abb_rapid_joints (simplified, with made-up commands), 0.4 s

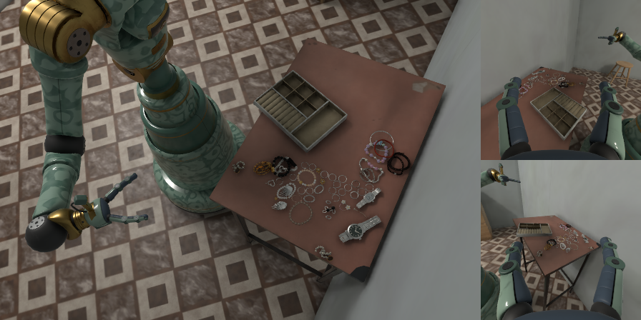R joints -6 30 53 101 117 -95 14, 292 -344 239, 60 80 -7, 79 -57 21, 83, tips 0 -49 96, 0 49 97. L joints 3 38 25 108 120 -79 26, 355 237 263, 39 -92 -7, -92 -39 -4, 83, tips 0 50 96, 0 -49 97. Torso joints 363. Camera 607 -375 822, -28 29 -91, 86 50 -11
T_ROB_R: MoveAbsJ [-5.7,29.6,52.6,101.5,117.1,-94.8,13.6], v10, fine, tool0;
T_ROB_R: g_MoveTo 83.2;
T_ROB_R: Set_thumb [0.0,-49.5,96.5];
T_ROB_R: Set_index [0.0,49.0,96.9];
T_ROB_L: MoveAbsJ [2.8,38.1,24.9,107.7,119.6,-78.7,26.2], v10, fine, tool0;
T_ROB_L: g_MoveTo 83.2;
T_ROB_L: Set_thumb [0.0,49.7,96.4];
T_ROB_L: Set_index [0.0,-49.4,96.7];
Set_torso [362.6];

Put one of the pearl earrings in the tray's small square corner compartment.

T_ROB_R: MoveAbsJ [-3.9,30.7,49.8,101.9,114.7,-92.4,15.2], v40, fine, tool0;
T_ROB_R: g_MoveTo 64.8;
T_ROB_R: Set_thumb [0.0,-37.3,96.5];
T_ROB_R: Set_index [0.0,37.0,96.9];
T_ROB_L: MoveAbsJ [2.9,38.2,24.9,107.8,119.7,-78.6,26.5], v10, fine, tool0;
